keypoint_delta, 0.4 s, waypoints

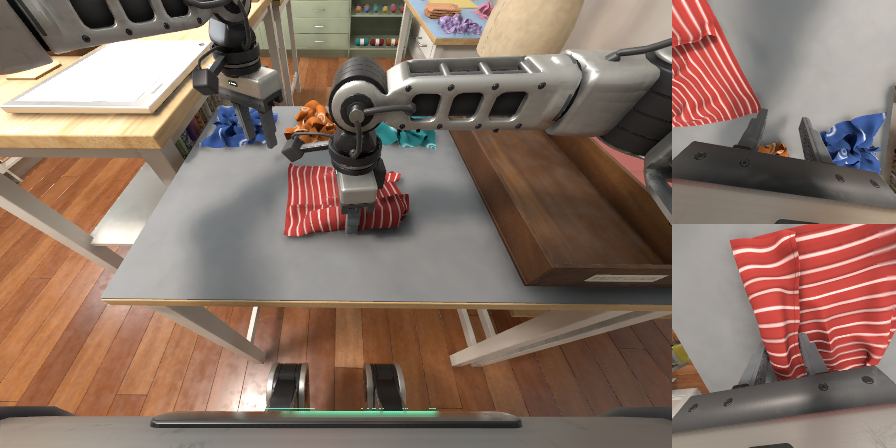R 24 333 271, 0 100 0, -10 0 100, 41. L -149 272 423, 0 100 0, -86 0 50, 45. Base. Head 0 53. Camera 352, 0 80 61, 100 0 0

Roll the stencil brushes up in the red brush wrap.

R500500494494500505505500496 L500500500 B500500500
